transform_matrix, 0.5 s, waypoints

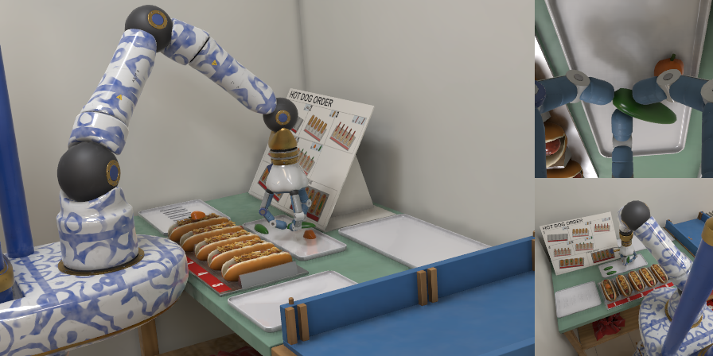R 502 87 32, 0 -1 -100, 80 -60 1, 18, tips 0 -17 132, 15 8 132, -16 7 132. Base. Camera -300 -1544 609, 41 88 -24, 89 -44 -9
matrix: 0.600 0.800 0.004 0.502 0.800 -0.600 -0.013 0.087 -0.008 0.011 -1.000 0.032; gripper: 0.018; thumb: 0.000 -0.017 0.132; index: 0.015 0.008 0.132; middle: -0.016 0.007 0.132
base: 0.000 0.000 0.000

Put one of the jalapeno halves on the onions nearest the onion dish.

matrix: 0.126 0.992 -0.008 0.399 0.992 -0.126 -0.008 -0.005 -0.009 -0.007 -1.000 0.081; gripper: 0.016; thumb: 0.000 -0.017 0.131; index: 0.013 0.008 0.131; middle: -0.013 0.007 0.131
